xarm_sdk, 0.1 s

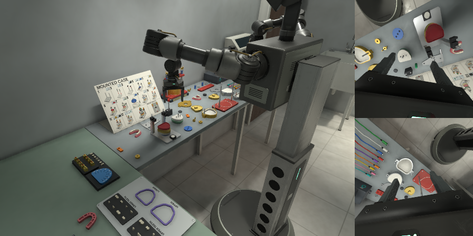R 435 -368 251, 0 0 -100, -85 53 0, 81. L 482 305 193, -1 0 -100, 49 87 0, 92. Base. Camera -459 1040 755, 67 -55 -50, -63 -78 0
right.set_servo_cartesian([434.8, -367.7, 251.0, -179.9, 0.1, -122.3])
right.set_gripper_position(625)
left.set_servo_cartesian([482.0, 305.0, 192.8, -179.9, -0.6, 150.6])
left.set_gripper_position(713)
base.move(0.0, 0.0, 0.0)

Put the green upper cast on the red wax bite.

left.set_servo_cartesian([518.9, 258.4, 146.7, -179.8, -0.1, 171.1])
left.set_gripper_position(717)
